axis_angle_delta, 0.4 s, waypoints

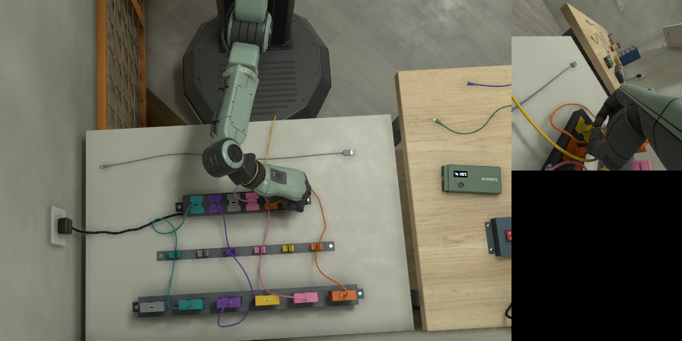R 627 44 902, 40 12 -91, 0 99 13, 0, tips 23 43 128, 26 61 130, 8 53 83, -14 49 74. Base. Camera 818 -55 2269, -20 1 -98, 5 100 0

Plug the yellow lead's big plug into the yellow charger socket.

position: -0.1 0.2 -1.7; rotation: 1.00 0.08 0.04 4.3; gripper: 0.0; thumb: -0.1 0.7 -0.2; index: 0.1 -0.6 -0.2; middle: 0.0 0.0 -0.1; ring: 0.0 0.0 -0.1
base: 0.0 0.0 0.0
